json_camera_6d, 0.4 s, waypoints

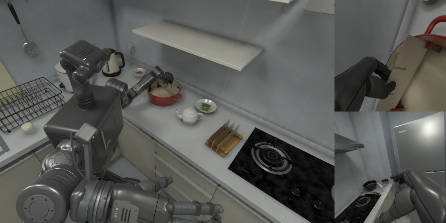R 39 152 331, 74 12 66, 64 16 -75, 96, tips 15 -12 123, 21 106 124, 4 106 125, -13 107 122, -28 104 102. L 2 -225 1466, -16 35 92, -89 36 -29, 0, tips 17 -45 122, 22 -58 125, 4 -55 123, -9 -38 58, -21 -38 54. Base. Camera 907, 3 -75 -66
{"right": {"position": [0.039, 0.152, 0.331], "rotation": [0.194, -0.980, -0.041, 0.645, 0.159, -0.748], "gripper": 0.096, "thumb": [0.015, -0.012, 0.123], "index": [0.021, 0.106, 0.124], "middle": [0.004, 0.106, 0.125], "ring": [-0.013, 0.107, 0.122], "little": [-0.028, 0.104, 0.102]}, "left": {"position": [0.002, -0.225, 1.466], "rotation": [0.430, 0.868, -0.251, -0.888, 0.355, -0.292], "gripper": 0.000, "thumb": [0.017, -0.045, 0.122], "index": [0.022, -0.058, 0.125], "middle": [0.004, -0.055, 0.123], "ring": [-0.009, -0.038, 0.058], "little": [-0.021, -0.038, 0.054]}, "base": [0.000, 0.000, 0.000]}

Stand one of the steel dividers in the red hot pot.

{"right": {"position": [0.039, 0.152, 0.331], "rotation": [0.198, -0.979, -0.041, 0.646, 0.162, -0.746], "gripper": 0.096, "thumb": [0.015, -0.012, 0.123], "index": [0.021, 0.106, 0.124], "middle": [0.004, 0.106, 0.125], "ring": [-0.013, 0.107, 0.122], "little": [-0.028, 0.104, 0.102]}, "left": {"position": [0.000, -0.195, 1.492], "rotation": [0.433, 0.867, -0.249, -0.885, 0.355, -0.302], "gripper": 0.000, "thumb": [0.016, -0.060, 0.115], "index": [0.021, -0.049, 0.123], "middle": [0.005, -0.050, 0.121], "ring": [-0.009, -0.038, 0.058], "little": [-0.021, -0.037, 0.055]}, "base": [0.000, 0.000, -0.001]}
